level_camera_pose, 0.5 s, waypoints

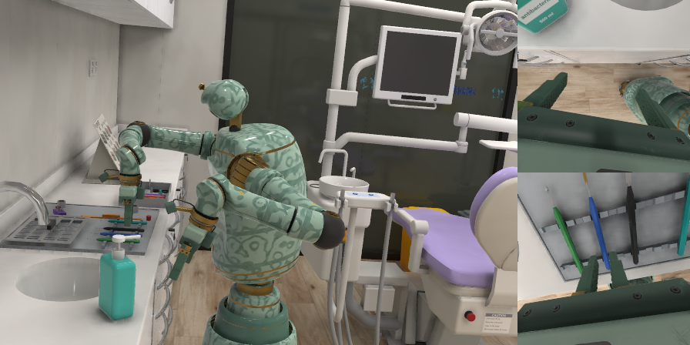R -363 532 1718, 1 100 1, -8 -1 100, 19. L -148 519 1343, -34 94 4, 13 0 99, 110. Base. Camera 600, 2 19 98, 100 -9 0
R409633680501600501492499600019 L463630586466594504513500599110 B500500500

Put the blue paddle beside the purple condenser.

R409642680500600500492500600019
